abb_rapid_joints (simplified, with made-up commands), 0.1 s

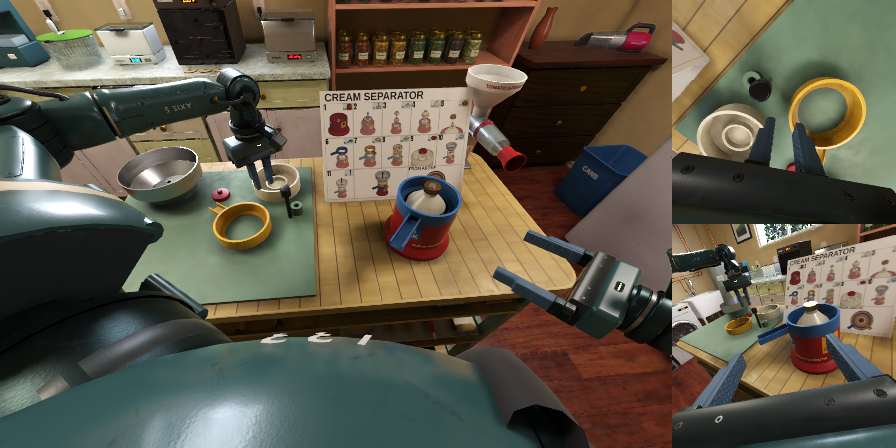R joints 77 65 -102 115 10 20 -121, 443 -93 196, 31 93 -17, 95 -32 0, 99. L joints 83 77 -87 96 -92 86 -89, 429 442 138, 0 -1 -100, -95 32 0, 23. Torso joints 441. Base. Head 31 48. Camera 97 40 527, 58 34 -74, 51 -86 0
T_ROB_R: MoveAbsJ [76.6,64.8,-102.3,114.8,9.9,19.9,-120.6], v10, fine, tool0;
T_ROB_R: g_MoveTo 99.3;
T_ROB_L: MoveAbsJ [83.0,76.8,-87.0,96.4,-91.6,86.2,-89.0], v10, fine, tool0;
T_ROB_L: g_MoveTo 23.0;
Set_torso [440.8];
Set_base [0.0,0.0,0.0];
Set_head [30.6,48.0];

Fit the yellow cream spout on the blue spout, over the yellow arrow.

T_ROB_R: MoveAbsJ [76.6,64.8,-102.3,114.7,9.9,19.9,-120.6], v10, fine, tool0;
T_ROB_L: MoveAbsJ [79.1,78.3,-88.4,95.2,-92.6,81.0,-87.0], v300, fine, tool0;
Set_head [30.5,48.0];
